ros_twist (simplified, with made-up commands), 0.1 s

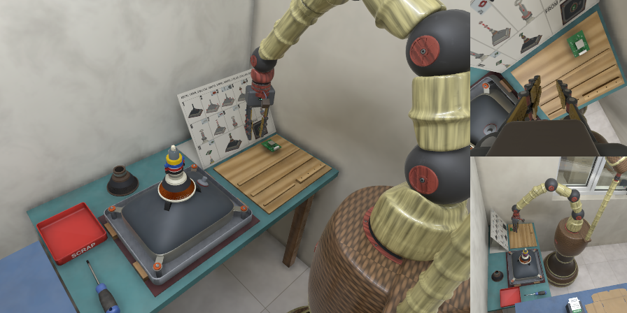R 595 -228 157, 0 1 -100, -65 -76 -1, 36. Base. Camera 81 609 834, 45 -63 -63, -79 -61 5

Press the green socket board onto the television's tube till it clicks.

twist: {linear: {x: -0.005, y: -0.222, z: -0.098}, angular: {x: 0.00, y: 0.00, z: 0.77}}
gripper: {position: 0.036}
cmd_vel: {linear: {x: 0.000, y: 0.000}, angular: {z: 0.00}}
